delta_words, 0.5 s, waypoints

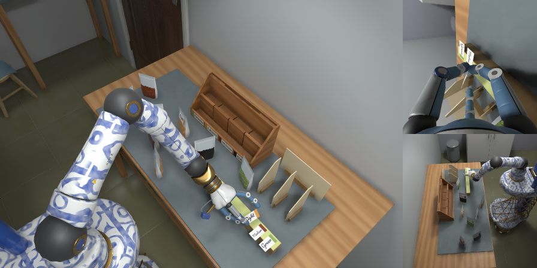R 140 983 397, 66 54 -53, -5 72 69, 40, tips 0 -9 146, 2 4 144, -61 35 147. Base. Camera 1078, 0 79 61, 100 0 0

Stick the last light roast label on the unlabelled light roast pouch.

R left 2 up 24 away 1 tipnear 1 open 2t500499500i501501500m500500500 B500501500
